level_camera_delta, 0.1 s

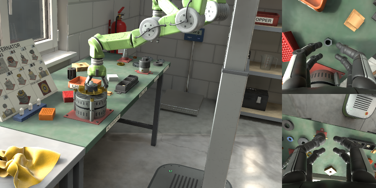R 119 372 1956, 0 100 0, -9 0 -100, 23, tips 18 -19 146, 18 20 147, -18 19 146, -18 -19 147. L -185 574 1486, 0 100 0, 99 0 15, 35, tips 18 26 147, 18 -26 146, -18 -26 147, -18 26 146. Base. Camera 614, 3 36 93, 100 -8 0

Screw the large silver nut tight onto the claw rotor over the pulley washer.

R500500500500500500501t500500500i500500500m500499500r500500500 L499509499500498500501t500500500i500500500m500500500r500500500 B500500500
